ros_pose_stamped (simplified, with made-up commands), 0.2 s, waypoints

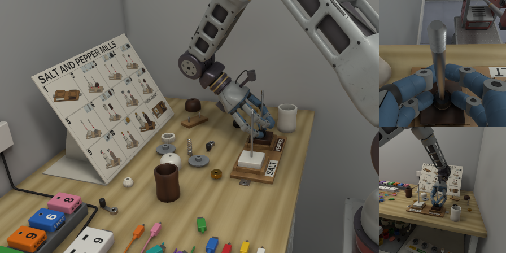R 603 -315 911, -73 0 -68, -1 100 1, 0, tips 19 -6 146, 18 8 146, -18 17 146, -18 -19 146. Base. Camera 435 616 1376, 34 -83 -44, -93 -36 -6
pose: {position: {x: 0.6029, y: -0.3148, z: 0.9111}, orientation: {x: 0.007, y: -0.916, z: -0.003, w: 0.400}}
gripper: {position: 0.0000}
thumb: {thumb_x: 0.0187, thumb_y: -0.0058, thumb_z: 0.1459}
index: {index_x: 0.0184, index_y: 0.0081, index_z: 0.1460}
middle: {middle_x: -0.0184, middle_y: 0.0172, middle_z: 0.1464}
ring: {ring_x: -0.0184, ring_y: -0.0194, ring_z: 0.1464}
base: {forward: 0.0000, left: 0.0000, turn_left: 0.000}

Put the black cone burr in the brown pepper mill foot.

pose: {position: {x: 0.6031, y: -0.3148, z: 0.9107}, orientation: {x: 0.007, y: -0.917, z: -0.003, w: 0.399}}
gripper: {position: 0.0334}
thumb: {thumb_x: 0.0187, thumb_y: -0.0247, thumb_z: 0.1469}
index: {index_x: 0.0184, index_y: 0.0251, index_z: 0.1470}
middle: {middle_x: -0.0184, middle_y: 0.0242, middle_z: 0.1464}
ring: {ring_x: -0.0184, ring_y: -0.0254, ring_z: 0.1464}
base: {forward: 0.0000, left: 0.0004, turn_left: 0.000}
